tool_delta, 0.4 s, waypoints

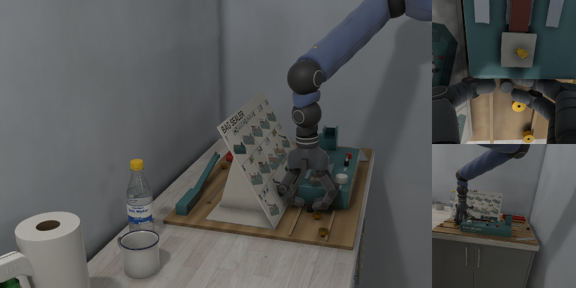R 239 631 1314, 5 100 -1, 94 -5 -35, 24, tips 0 -24 159, 15 22 160, -15 22 160. Base. Camera 657, -1 32 95, 100 3 0

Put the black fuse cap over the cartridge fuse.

R500500500500500500487t500508500i500493500m500493500 B500500500
